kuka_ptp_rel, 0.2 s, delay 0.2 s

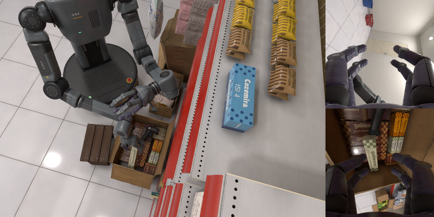R joints 34 15 -59 69 29 -63 1, 703 -45 302, 27 11 -96, 67 70 27, 66, tips 22 -43 176, 22 43 176, -22 42 176, -22 -42 176. L joints 33 1 -7 87 -97 82 -53, 657 -79 867, 9 -99 -12, 11 -11 99, 68, tips 22 44 176, 22 -43 176, -22 -43 176, -22 43 176. Torso joints 328. Camera 1028 -144 1715, -31 27 -91, 50 86 8

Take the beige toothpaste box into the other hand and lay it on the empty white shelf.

R: PTP_REL {A1 -0.33, A2 -1.44, A3 -0.60, A4 -4.26, A5 -0.25, A6 3.29, A7 -0.74}
R: GRIP(66.3)
L: GRIP(68.0)
